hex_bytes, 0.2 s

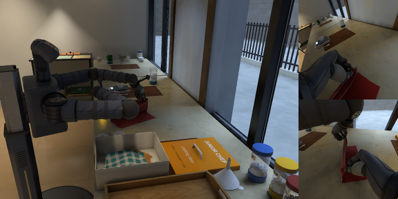R -223 574 1406, -16 78 61, 97 1 24, 0, tips 15 43 126, 23 53 126, 4 49 127, -13 47 122, -28 48 109. L -30 583 1564, 33 94 5, 3 5 -100, 0, tips 15 -33 123, 22 -46 124, 4 -44 124, -13 -47 122, -28 -48 110. Base. Camera 707, 1 35 94, 100 -1 0

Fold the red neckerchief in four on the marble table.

8C17AC83D7E883F811FFF8008008008008008008008008008008008008008008007C07787AB7EB81380AFFF800800800800800800800800800800800800800800800800800800
